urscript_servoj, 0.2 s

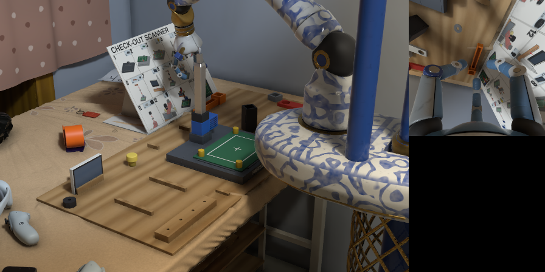R joints 18 53 1 70 -19 55 8, 615 -235 170, -1 -25 -97, 97 -25 6, 42, tips 0 -29 146, 25 15 147, -25 14 147. Torso joints 570. Base. Camera -429 1369 829, 48 -77 -42, -85 -53 -1
servoj([0.3117, 0.9212, 0.0248, 1.2132, -0.3266, 0.9657, 0.1418])
rq_move(180)
set_thumb([0.000, -0.029, 0.146])
set_index([0.025, 0.015, 0.147])
set_middle([-0.025, 0.014, 0.147])
set_torso([0.570])
set_base([0.000, 0.000, 0.0000])

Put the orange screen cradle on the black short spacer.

servoj([0.4296, 1.0769, 0.0825, 1.0250, -0.3326, 0.9849, -0.1220])
set_thumb([0.000, -0.029, 0.147])
set_base([0.000, 0.000, 0.0001])
